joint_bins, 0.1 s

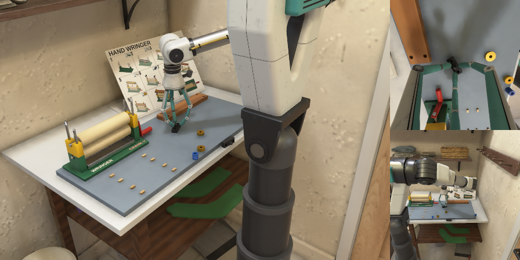R joints 53 49 -79 100 63 -78 -93, 535 -265 50, 0 -1 -100, -82 57 0, 23, tips 0 -18 200, 16 9 200, -16 9 200. Torso joints 507. Base. Camera -306 624 706, 56 -67 -49, -77 -63 -3

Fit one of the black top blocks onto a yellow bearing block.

128 127 128 127 128 128 128 34 128 128 128 128 128 128 128 128 128 128 128 128 128
